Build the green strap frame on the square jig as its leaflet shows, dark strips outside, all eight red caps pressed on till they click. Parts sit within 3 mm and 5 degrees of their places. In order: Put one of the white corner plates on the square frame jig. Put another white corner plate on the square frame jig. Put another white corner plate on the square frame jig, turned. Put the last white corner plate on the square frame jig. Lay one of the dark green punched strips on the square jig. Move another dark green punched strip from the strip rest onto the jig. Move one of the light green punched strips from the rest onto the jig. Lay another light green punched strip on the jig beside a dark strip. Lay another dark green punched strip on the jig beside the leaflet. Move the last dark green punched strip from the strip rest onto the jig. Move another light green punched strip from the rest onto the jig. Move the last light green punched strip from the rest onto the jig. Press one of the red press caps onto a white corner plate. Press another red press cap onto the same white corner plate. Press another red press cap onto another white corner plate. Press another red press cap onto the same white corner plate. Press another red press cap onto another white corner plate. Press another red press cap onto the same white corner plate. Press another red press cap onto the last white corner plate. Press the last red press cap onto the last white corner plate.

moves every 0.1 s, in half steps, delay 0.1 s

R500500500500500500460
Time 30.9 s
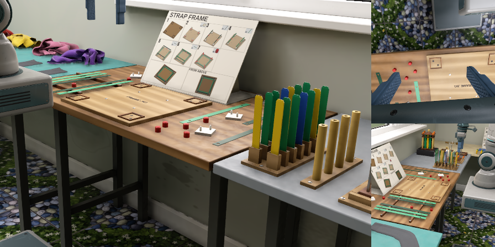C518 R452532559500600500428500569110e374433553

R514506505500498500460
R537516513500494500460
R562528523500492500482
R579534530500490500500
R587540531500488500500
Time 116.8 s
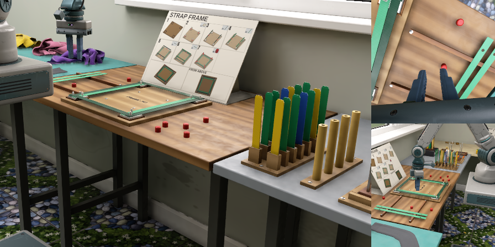C518 R408576664500600500404500528022e381446619

R455498588502538500500e449536540
R455498588500538500500
R457500586500538500500
R464500573502534500500
R471500557502526500500
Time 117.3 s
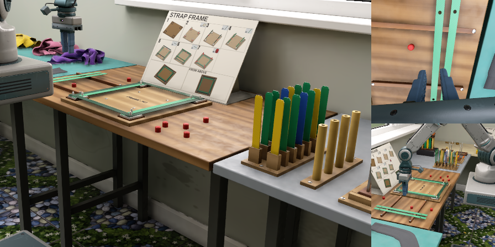C518 R396575688501600500421501561022e368456630

R485498531
R495500510500504500500
hold
hold
hold
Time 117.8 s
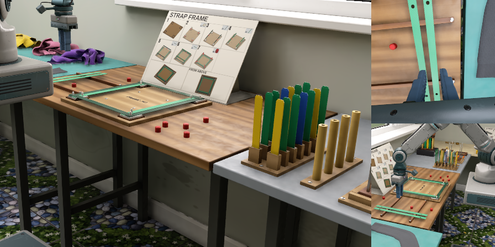C518 R392575696501600500429501570022e365460634

hold
hold
R502500500
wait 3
R500524498
R500550498
R502576500
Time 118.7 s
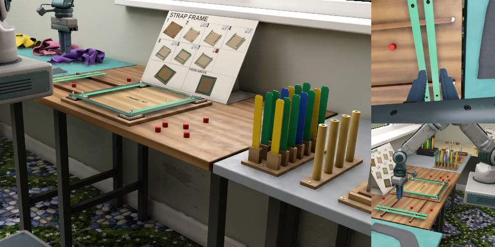C518 R392579696501600500429501570022e365461634

R502586500
R500582500
R500566500
R498544500
R500526500
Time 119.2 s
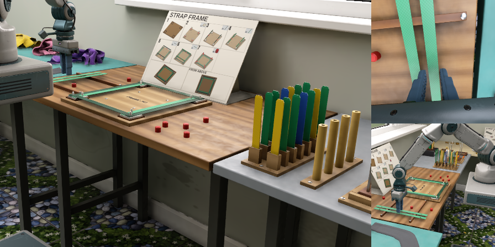C518 R392599696501600500429501570022e367473643

R500512500
hold
hold
R500500498500500502478
hold
hold
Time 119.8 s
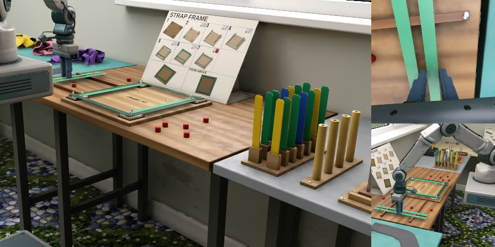C518 R392601696500600500429500570018e368475644

R500500500
hold
hold
R504472498500498500500
R512446495500494500500e494464478
R533438483500480500500
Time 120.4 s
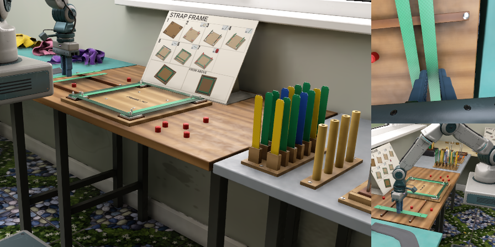C518 R393597696500600500428500569018e369473643

R558450469500468500500
R577468461500462500500
R583482459500462500500
R583494457498462500500
R585498457498462500500
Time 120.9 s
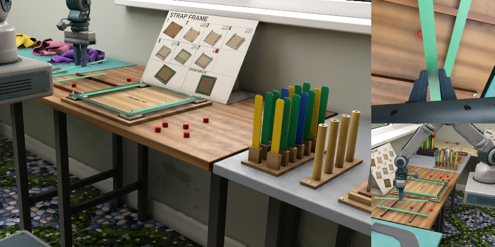C518 R410587687500600500410500544018e379463636

R587500457500460500500
R585500457500460500500
R585500457500462500500
R585502457500462500500
R585502455500462500500
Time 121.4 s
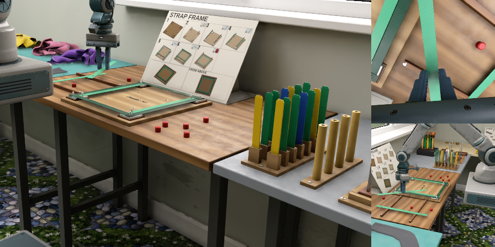C518 R433588675500600500400500509018e398461631

R585502457500462500500
R585502457500462500500
R585504457500462500500e560508473
R587506457500462500500e558510471
R585506457500462498500
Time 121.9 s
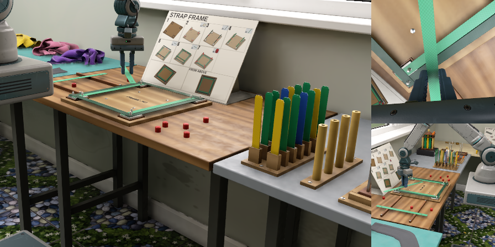C518 R456589662500600500404500473018e416461623

R585506457502462498500
R585508457502462500500
R585510457500462500500
R581512459500462500500
R567514464500468500500
